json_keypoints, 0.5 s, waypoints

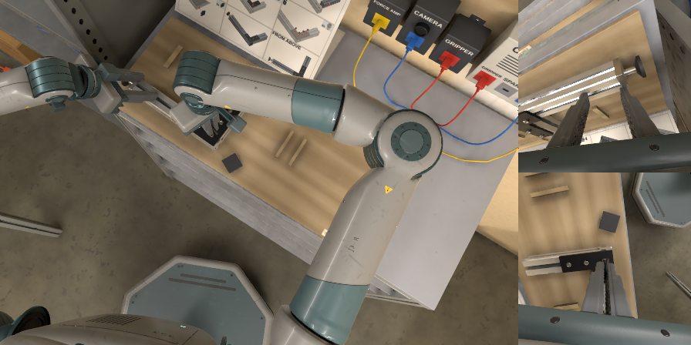R 542 -38 979, 3 3 -100, -74 68 0, 4. L 640 147 914, 40 -39 -83, 70 71 0, 50. Base. Camera 240 -182 1867, 24 2 -97, 15 -99 1
{"right": {"points": [538.1, -41.7, 1099.4, 550.9, -46.3, 979.5, 533.0, -30.0, 979.4]}, "left": {"points": [592.4, 194.5, 1012.9, 665.1, 172.1, 913.6, 615.6, 122.1, 913.6]}, "base": [0.0, 0.0, 0.000]}

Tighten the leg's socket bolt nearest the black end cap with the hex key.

{"right": {"points": [535.6, -39.8, 1099.5, 544.6, -45.7, 979.5, 535.9, -27.7, 979.6]}, "left": {"points": [593.1, 192.7, 1008.6, 665.5, 170.5, 909.1, 615.8, 120.4, 909.1]}, "base": [-0.5, 0.4, 0.000]}
